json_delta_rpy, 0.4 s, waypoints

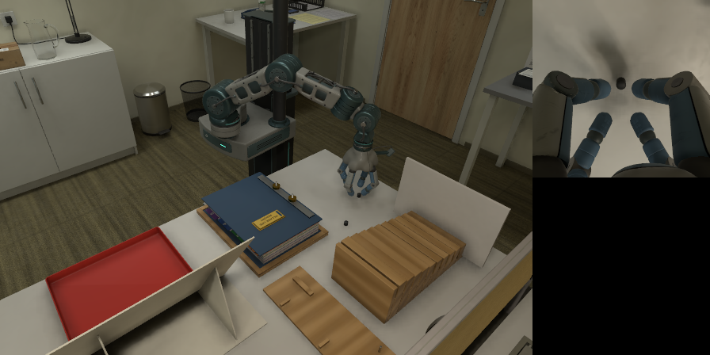R -1 590 793, 0 0 -100, 99 11 0, 40, tips 0 -30 157, 30 0 158, 0 30 157, -30 0 157. Base. Camera 929 1134 1597, -55 -59 -59, -72 69 -1

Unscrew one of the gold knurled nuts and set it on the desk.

{"arm": {"position": {"x": 116.4, "y": -83.1, "z": 67.3}, "rotation": {"roll": -0.4, "pitch": 0.1, "yaw": -6.7}, "thumb": {"thumb_x": 0.0, "thumb_y": -0.1, "thumb_z": 0.0}, "index": {"index_x": 0.7, "index_y": 0.0, "index_z": -0.4}, "middle": {"middle_x": 0.0, "middle_y": 0.8, "middle_z": 0.0}, "ring": {"ring_x": 0.1, "ring_y": 0.0, "ring_z": 0.0}}, "base": {"forward": 0.1, "left": 0.0, "turn_left": 0.0}}
